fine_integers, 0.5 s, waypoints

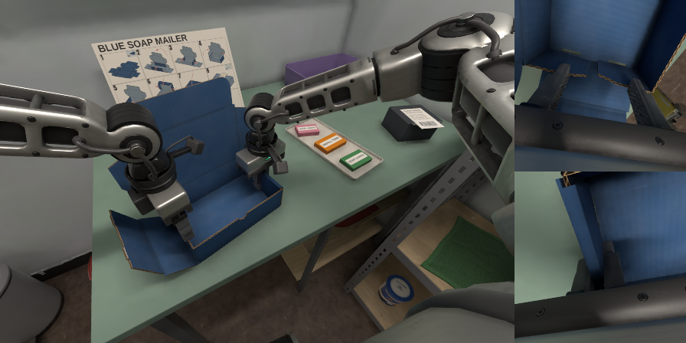R 464 -164 25, 2 0 -100, -33 95 0, 9. L 382 42 81, 0 -1 -100, -94 -35 0, 73. Base. Head -20 46. Camera 113 -28 452, 66 -24 -71, -34 -94 0
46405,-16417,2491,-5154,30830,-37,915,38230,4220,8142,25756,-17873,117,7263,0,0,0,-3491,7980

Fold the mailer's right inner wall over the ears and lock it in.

46319,-16468,890,-5184,30976,33,653,37919,4602,9730,25433,-18482,368,7331,4,0,-1,-3476,7974
